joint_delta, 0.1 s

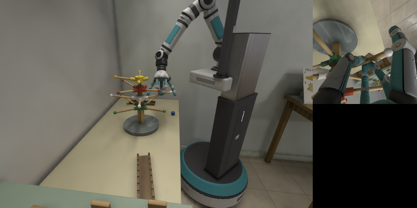R joints -61 24 122 48 41 -121, 172 455 240, -40 29 -87, -69 53 49, 6, tips 0 -11 145, 90 -29 145, 6 10 145, -6 9 145, -89 -29 145. Torso joints 700. Base. Camera -560 1008 576, 75 -52 -41, -57 -82 0

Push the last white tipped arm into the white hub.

R501512483496503504511t500528478i500500500m486475479r514476480l500500500 B500500500
